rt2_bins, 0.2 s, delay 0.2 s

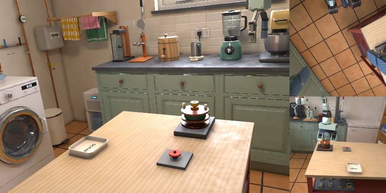R 446 -149 296, 0 0 -100, 0 100 0, 138. Base. Camera 119 969 431, 63 -72 -30, -77 -63 -9

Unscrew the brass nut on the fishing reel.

0 128 128 128 128 128 128 0 128 143 128
